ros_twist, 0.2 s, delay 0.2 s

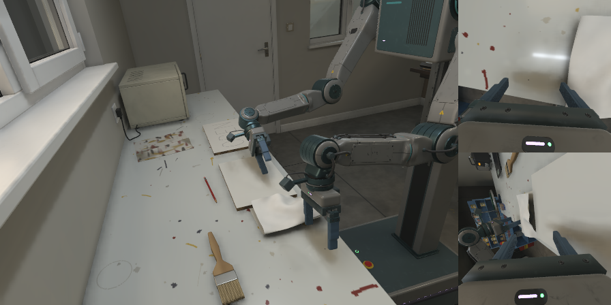R 693 90 78, 0 87 -50, 0 -50 -87, 76. L 661 397 39, 7 20 -98, 0 -98 -20, 108. Camera 949 892 565, -15 -88 -45, -97 22 -11

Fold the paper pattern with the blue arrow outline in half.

right_twist: {linear: {x: 0.000, y: 0.000, z: 0.000}, angular: {x: 0.00, y: 0.00, z: 0.00}}
right_gripper: {position: 0.076}
left_twist: {linear: {x: 0.000, y: -0.027, z: 0.030}, angular: {x: 0.27, y: 0.02, z: 0.04}}
left_gripper: {position: 0.108}
